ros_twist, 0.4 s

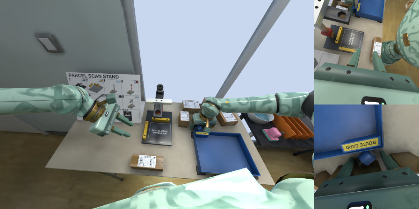R 382 -325 16, 0 0 -100, 23 97 0, 78. L 345 55 220, -17 -62 -77, -96 29 -2, 35. Base. Head -12 49. Camera 134 -16 594, 64 -13 -76, -20 -98 0

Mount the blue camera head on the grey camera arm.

right_twist: {linear: {x: 0.001, y: 0.000, z: 0.000}, angular: {x: 0.00, y: 0.00, z: 0.00}}
right_gripper: {position: 0.035}
left_twist: {linear: {x: 0.000, y: 0.000, z: 0.000}, angular: {x: 0.00, y: 0.00, z: 0.00}}
left_gripper: {position: 0.036}
cmd_vel: {linear: {x: 0.000, y: 0.000}, angular: {z: 0.000}}
head: {pan: 0.00, tilt: 0.00}
